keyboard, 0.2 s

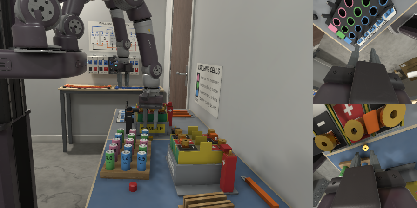R -16 280 878, 0 100 0, 100 0 -4, 30. L -182 171 1273, 0 100 0, -76 0 -65, 34. Base. Camera 349, 1 21 98, 100 -3 0

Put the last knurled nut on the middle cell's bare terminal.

R> f16 s1
